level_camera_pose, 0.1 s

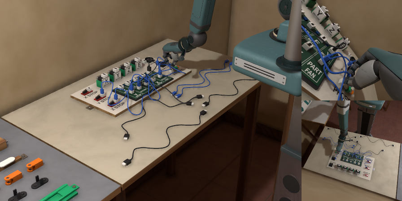R 79 810 1777, -4 95 32, -74 -24 63, 2, tips 16 34 124, 16 57 125, 7 44 66. Base. Camera 867, 0 49 87, 100 1 0
R520703694496595532426476563002t500500500i500500500m500500500 B500500500

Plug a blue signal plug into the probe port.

R520703694496595532427476564000t500507498i501493498
